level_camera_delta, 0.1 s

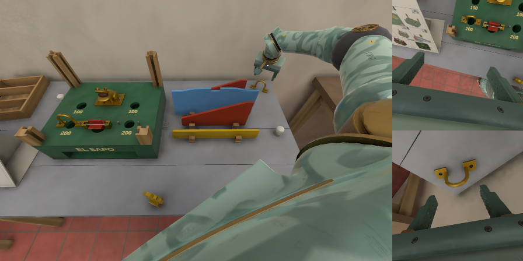R 334 475 672, 21 92 34, -85 0 52, 75. L -431 139 165, -23 90 37, 97 25 1, 110. Base. Head -34 54. Camera 571, 0 81 58, 100 0 0

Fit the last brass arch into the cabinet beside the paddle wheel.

R501512501501500500500 L500500500 B500500500 E500500
